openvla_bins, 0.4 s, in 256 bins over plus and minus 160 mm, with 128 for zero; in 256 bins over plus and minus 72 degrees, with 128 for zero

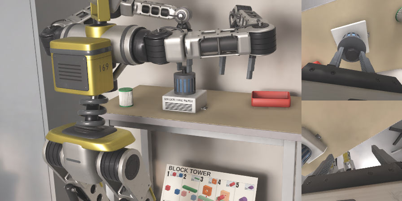R 301 -96 1621, -9 98 15, 68 17 -71, 110. L 132 -127 1791, 4 96 27, -60 -19 77, 46. Base. Camera 1373, -4 -96 -27

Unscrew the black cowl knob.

128 128 128 128 128 128 255 128 129 128 132 210 150 107 128 128 128
